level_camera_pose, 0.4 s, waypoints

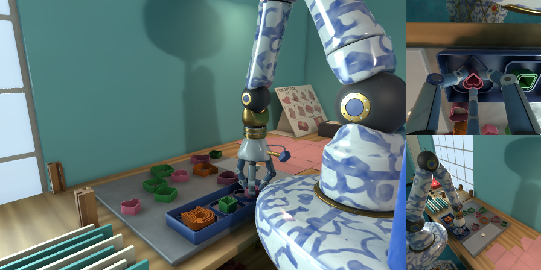R 132 314 669, 0 100 0, -98 0 -21, 25, tips 0 -20 145, 16 10 146, -20 11 146. Base. Camera 354, -1 23 97, 100 3 0
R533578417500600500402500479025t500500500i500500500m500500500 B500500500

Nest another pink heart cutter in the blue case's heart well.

R533578417500600500402500479029t500498501i502501500m498501500
